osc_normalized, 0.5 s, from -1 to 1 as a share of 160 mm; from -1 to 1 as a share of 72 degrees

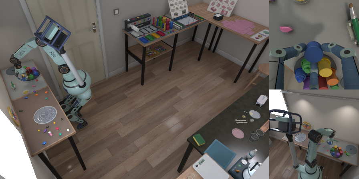R 362 -133 87, 4 -1 -100, 46 -89 3, 37, tips 0 -27 146, 23 12 146, -24 13 146. Base. Camera 294 1712 1411, -42 -56 -71, -80 59 1

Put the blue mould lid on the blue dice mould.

[-0.541, -0.420, 0.083, 0.000, 0.000, -0.072, 0.68, 0.000, 0.000, 0.000, 0.000, 0.000, 0.000, 0.000, 0.000, 0.000, 0.000, 0.000, 0.000]
